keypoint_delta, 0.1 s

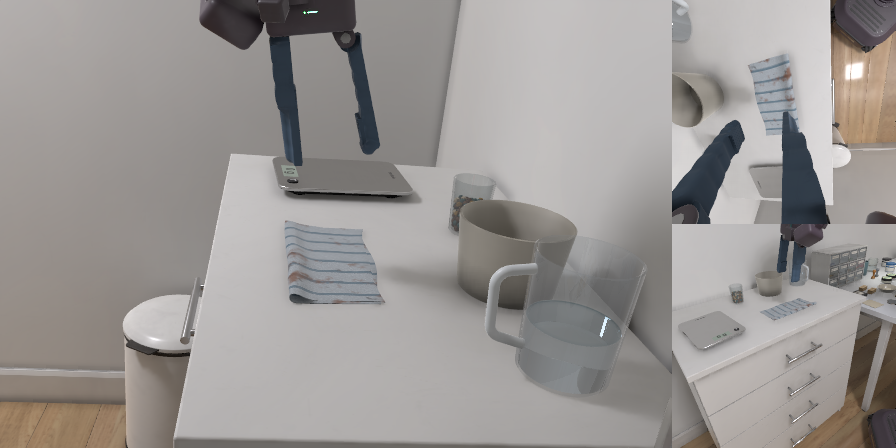R -20 221 788, 16 99 3, -98 16 -8, 70. Camera 1201, 3 36 93, 100 -9 0

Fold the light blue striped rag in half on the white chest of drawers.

R501501500496502498495499498
